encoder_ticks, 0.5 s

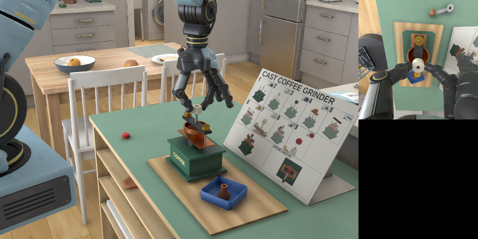R joints -10 33 4 105 -5 42 30, 689 151 1007, 0 -1 -100, 98 -22 1, 25, tips 0 -25 175, 30 98 175, 0 23 177, -30 98 176. Torso joints 565. Camera -69 -703 1445, 58 71 -39, 78 -63 0
1931,2425,2099,3248,1995,2521,2391,25,0,-25,175,30,98,175,0,23,177,-30,98,176,565

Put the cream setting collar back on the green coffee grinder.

1930,2433,2098,3250,1994,2509,2392,10,0,-6,167,30,98,175,0,-8,164,-30,98,175,565
